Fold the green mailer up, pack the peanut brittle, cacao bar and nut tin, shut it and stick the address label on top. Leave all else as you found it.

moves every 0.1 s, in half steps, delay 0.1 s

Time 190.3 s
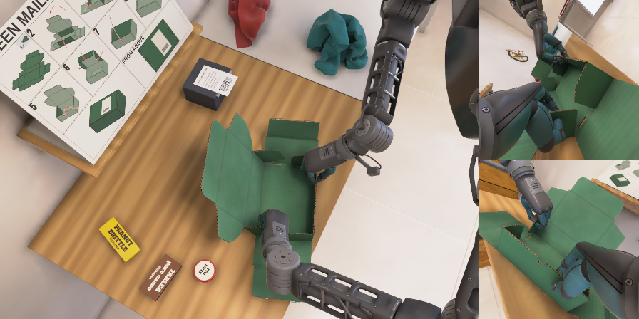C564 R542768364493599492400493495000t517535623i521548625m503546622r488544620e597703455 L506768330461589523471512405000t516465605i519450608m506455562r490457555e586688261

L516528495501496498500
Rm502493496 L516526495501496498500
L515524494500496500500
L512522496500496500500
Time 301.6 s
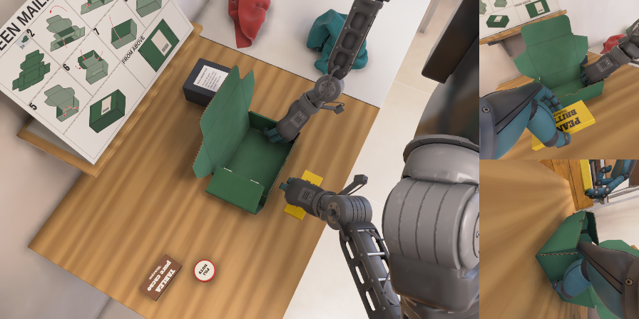C564 R517777404447580527453498412004t516538623i519556624m505557623r488556621e586669462 L531755347509597524588503453046t515484625i523423625m506423626r490457555e568687237

L501576496e507516522
L503574499e508518526
L503558499e507516522
L500540500e505512516
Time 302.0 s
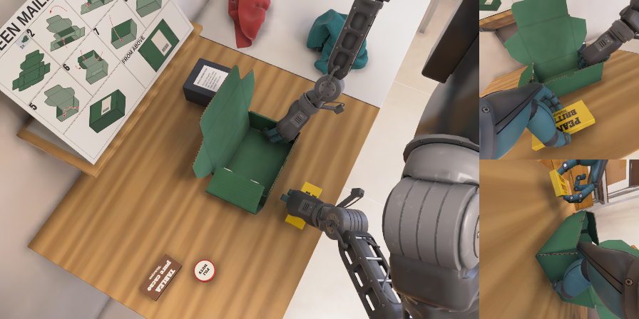C564 R517777404447580527453498412004t516538623i519556624m505557623r488557621e586669462 L532771346509597524588503453046t515484625i523423625m506423626r490457555e570689241

L498530499e504508514
L501526498e502506511
L503516499e502504507
Le501502503
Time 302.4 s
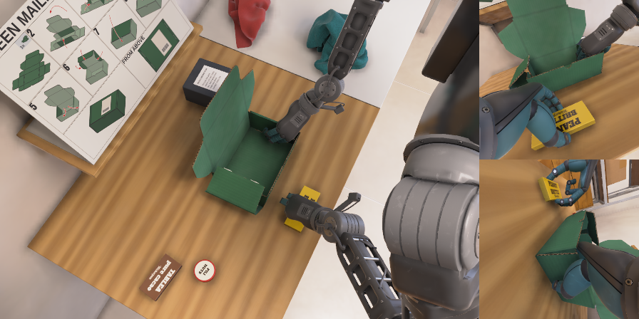C564 R517777404447580527453498412004t516538623i519556624m505557623r488557621e586669462 L532777346509597524588504453046t515484625i523424625m506423625r490457555e571691244

Lt500488498m500503499
hold
Lt500491499i500505500
Lt500497500i500502500m500501500
Lt500501500i500499500m500499500
Lt500503500i500497500m500497501
Lt500505500i500495500m500495501
Lt500515500i500485500m500484501r500502504
Lt500515500i500487500m500481500r500503506
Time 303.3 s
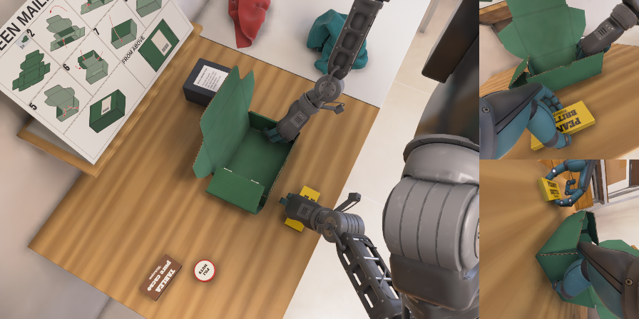C564 R517777404447580527453498412004t516538623i519556624m505557623r488557621e586669462 L532778347509597524588504453050t515487625i523421626m506422625r490457555e571691244

L501504498t500511499m500481499r500502507
Lt500502500m500487499r500501506
Lm500497500r500500505
Lt500489501i500504500m500510501r500500502
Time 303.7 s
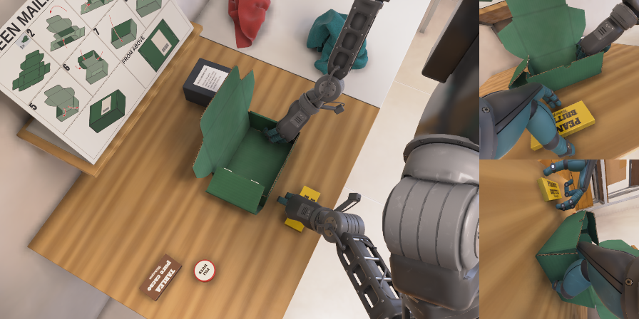C564 R517777404447580527453498412004t516538623i519556624m505557623r488557621e586669462 L532778347509597524588504453081t515501624i524408626m506402624r490459563e571691244

Lt500479500i500509500m500517500r500500498
Lt501468498i499515500m499521499
Lt501473497r500500497
Lt500487498i500508499r500500497
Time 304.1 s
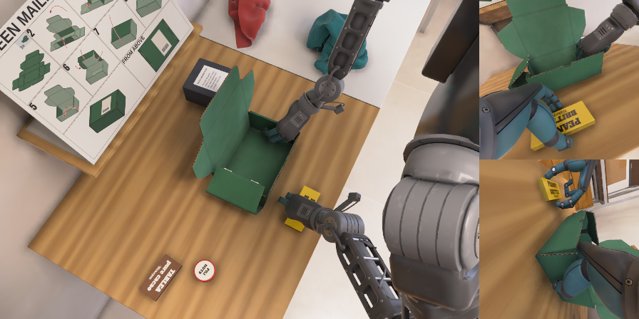C564 R517777404447580527453498412004t516538623i519556624m505557623r488557621e586669462 L532778347509597524588503453062t516490625i523414626m506412625r490459564e571691244

Li500509499m500510500
L501498498t499502500i501505500m500506501r500499497
L501474496t498506500i500501500m500503501
L501448496t499504500r500499500
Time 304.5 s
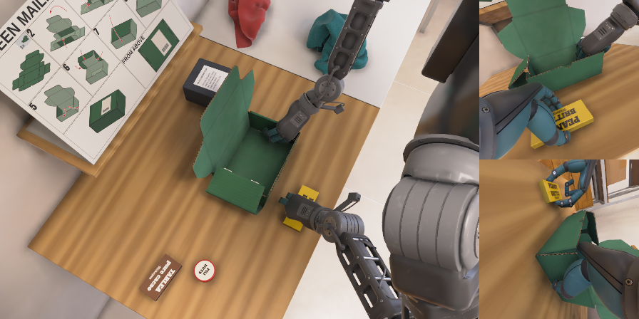C564 R517777404447580527453498411004t516538623i519556624m505557623r488557621e586669462 L532777347509597524588504453046t516482624i523421626m506421625r490459560e571691244

L500432500r500501503
L499426504500502500500t500508500i500490500m500494500r500501504e482484473
L494418511501510503500t500510500m500489500r500501506e463486473
L487416519502518505500t500511500i500489500m500487500
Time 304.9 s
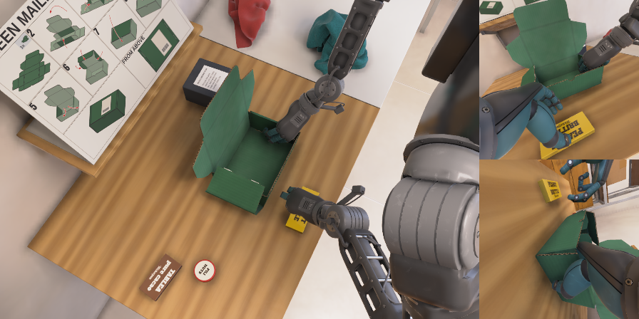C564 R517777404447580527453498411004t516538623i519556624m505557623r488557621e586669462 L532764347509597524588504453052t515487625i523419626m506421625r490459561e569688239

L482430528504526506500
L478452533504532506500
L476472534506536508500
L476484532506536508500
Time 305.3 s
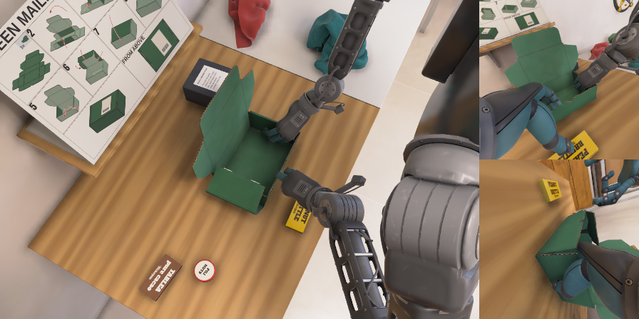C564 R517777404447580527453498412004t516538623i519556624m505557623r488557621e586669462 L528750352509596525578508438074t515498625i523408626m506409625r490460566e556687236

L479494531506534508500
L478500533506534508500
L478504533504536506500
L476504532504536506500
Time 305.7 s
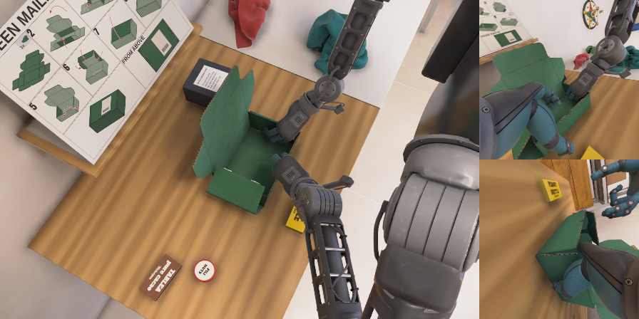C564 R517777404447580527453498412004t516538623i519556624m505557623r488557621e586669462 L524748360510596526558516420075t515498624i523408626m506408625r490460566e539687238

L476502532506534508500
L479504531506534508500
L479504531506534508500
L476504532506534508500
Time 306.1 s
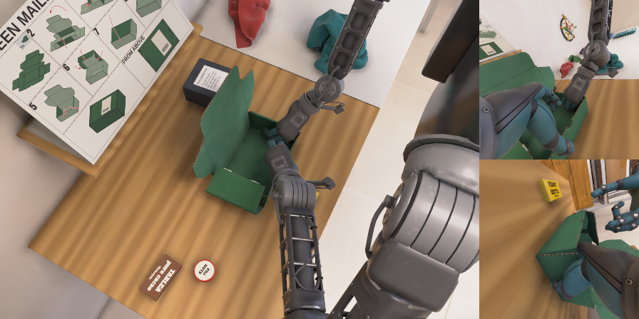C564 R517777404447580527453498412004t516538623i519556624m505557623r488557621e586669462 L519748367511596527535522409075t515498624i523408626m506408625r490460566e522685244

L478502533504536506500
L476502532504536506500
L476504532506534508500
L481504531506534508500
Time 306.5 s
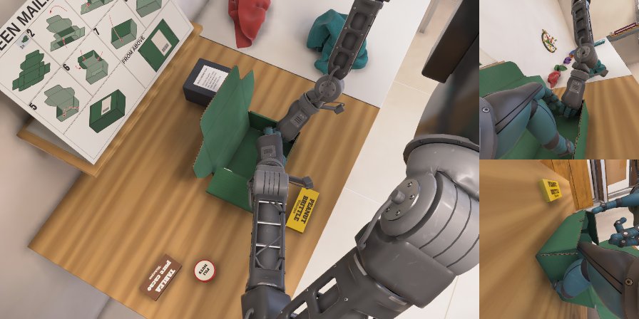C564 R517777404447580527453498412004t516538623i519556624m505557623r488557621e586669462 L515749374512595527512526404075t515498624i523408626m506408625r490460566e504678254

L485502526504528506500
L485500520503522503500
L497500520501520503500
L488500521502518505500
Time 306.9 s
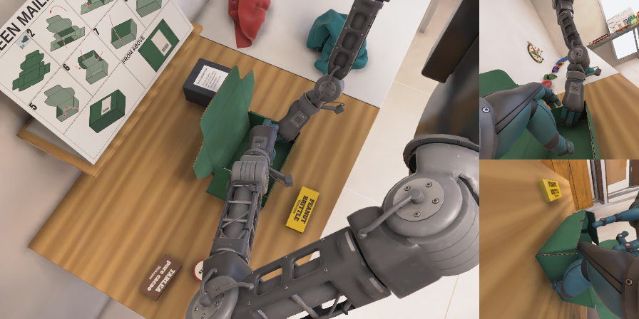C564 R517777404447580527453498412004t516538623i519556624m505557623r488557621e586669462 L511750381514595528487530405075t515498624i523408626m506408625r490460566e488666268

L485504518502518505500
L476504515502520507500
L476506519500524506500
L476512534502528507500e499448620
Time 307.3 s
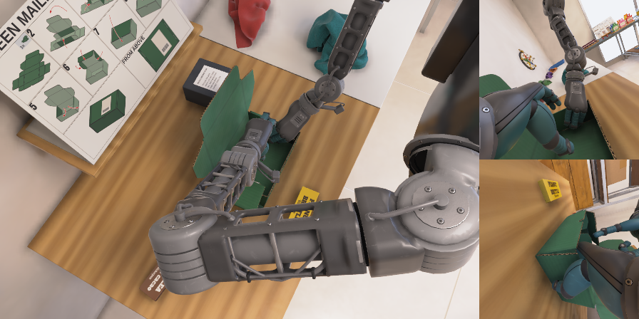C564 R517777404447580527453499411004t516538623i519556624m505557623r488557621e586669462 L508750385514595529473532409075t515498624i523408626m506408625r490460566e476647291

L475518549502530507500e513484606
L478526552501520504500e519516574
L483530545499508502500e519532544
L492520525e512524521
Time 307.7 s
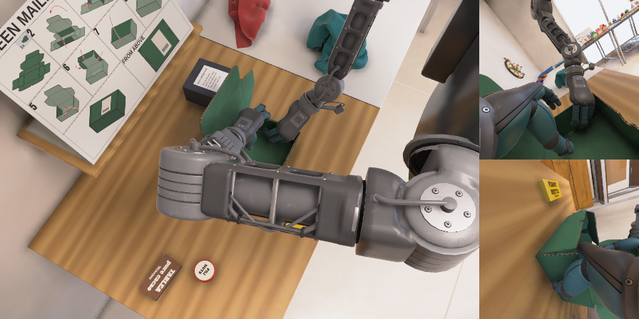C564 R517777404447580527453499411004t516538623i519556624m505557623r488557621e586669462 L502753394515595527455531416075t515498624i523408626m506408625r490460566e478642313

Le503510503
hold
hold
hold
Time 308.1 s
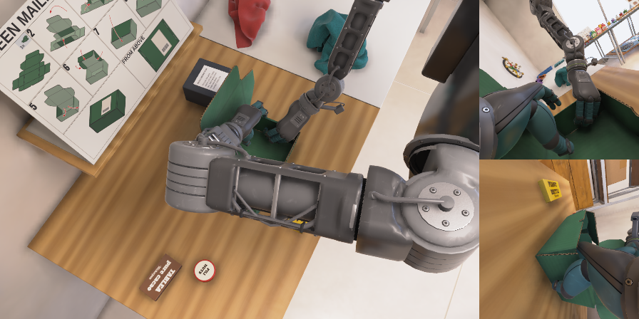C564 R517777404447580527453498412004t516538623i519556624m505557623r488557621e586669462 L501756398515595527454531417075t515498624i523408626m506408625r490460566e480645315

hold
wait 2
L504510501
L505520504
L507524504e508528501
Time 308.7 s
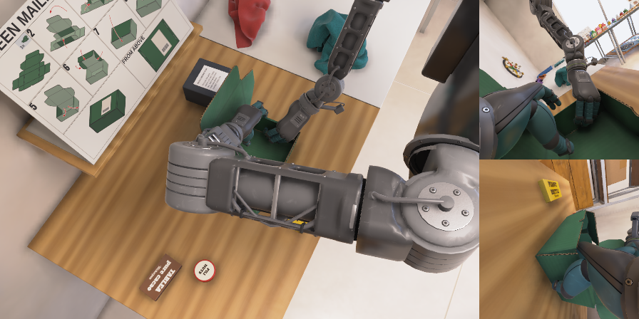C564 R517777404446580527453498411004t516538623i519556624m505557623r488557621e586669462 L501757398515595527454531417075t515498624i523408626m506408625r490460566e480645315

L503524503e508530496
L502520501500500500500e506524494
L502514501e505518498
L500510500e503512497
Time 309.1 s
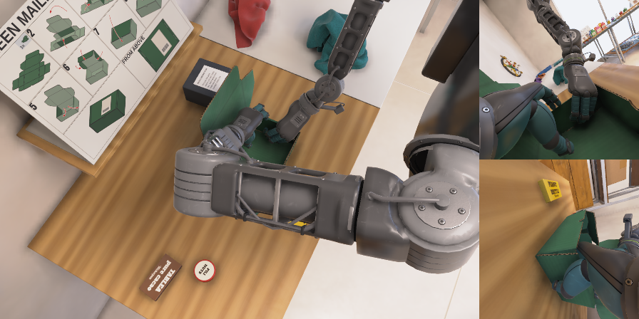C564 R517777404446580527453498411004t516538623i519556624m505557623r488557621e586669462 L502761399515595527454531417075t515498624i523408626m506408625r490460566e482651315

L501510498e503512497
L501512498e503514497
L501514496e504514495
L501518496i500501500e505514498
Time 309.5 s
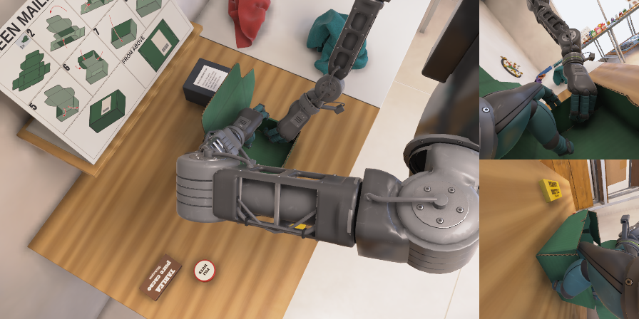C564 R517777404446580527454498411004t516538623i519556624m505557623r488556621e586669462 L502762399515595528454532417076t515498624i523407626m507407625r490460566e482653314

L500518494e506512502
Li500503500m500504502e504508501
L500516494i500504500
Li500505500m499506502
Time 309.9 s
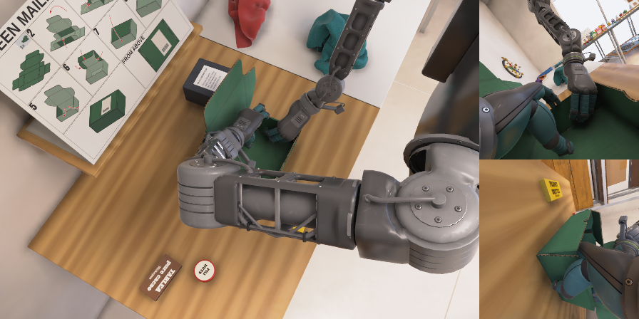C564 R517777404445579527454498411004t516538623i519557624m505557623r488556621e586670462 L502763400516594530454534418078t515498624i524405625m507405624r490460566e483655312

L502516494i500506500
Lm499508502
Li500499500m499509502
Rt503525489i501488495m500497499 Lm499510502
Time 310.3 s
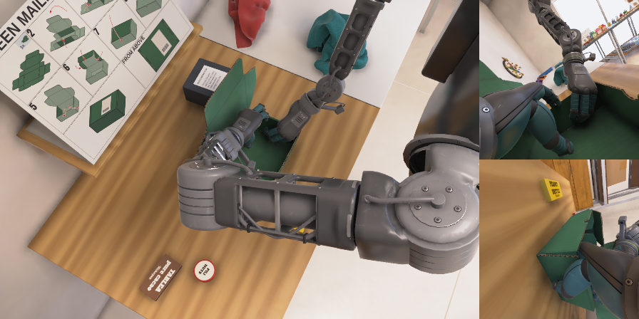C564 R517777405445579527454498411004t516538623i519557624m505557623r488555621e586670462 L502763400516594530454534418076t515498624i524411625m507404624r490460566e483656312

Rt502520491i501490496m500498499r500499500 Lm498511502
R503508497t501517493i501492497m499499500
Rt500515495i500494498m499500500 Lm498512502
R503508497t500513495i500495498r500499500
Rt500512496 Lm499513502
Rt500511496i501496499r499500500 Lm499514501
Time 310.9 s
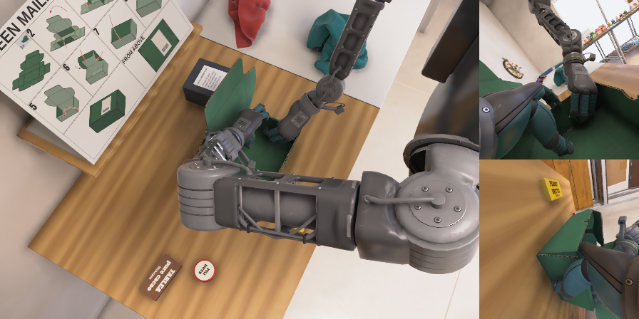C564 R517777405445579527454498411005t516537623i520557624m504557623r488556621e586670462 L502763400516594530454534418076t515498624i524409625m506405625r490460566e483656312

Rm501500500
Rt500510496i500497499 Lm499515501
Rt499510497i500497499r501500500
Rr501500500 L499520491
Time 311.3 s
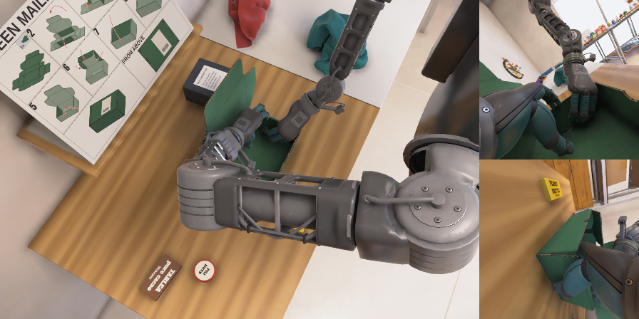C564 R517777405445579527453498411005t516537623i520557624m505558624r487556622e586670462 L502762400516594531454535418076t515498624i524409625m507406625r490460566e483656312

Lm498515500
Rt500509497 L498522489e504508501
L498524487m498516500e504510499
L496524486e504508501
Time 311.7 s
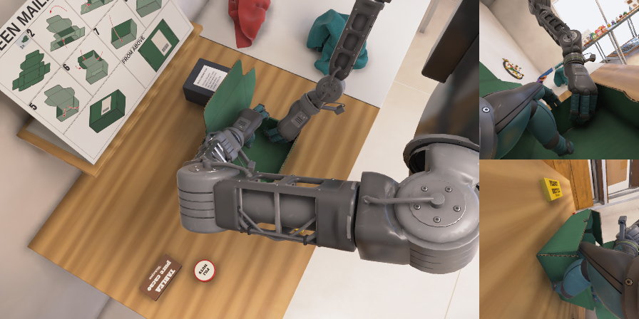C564 R517777404445579528453498412006t516537623i520557624m505558624r488556622e586670462 L502763400517594531454535418076t515498624i524409625m506406625r490460566e483656311

L496524486m499517500e504508501
R504506499
L498524489m499518500
Lm499519500
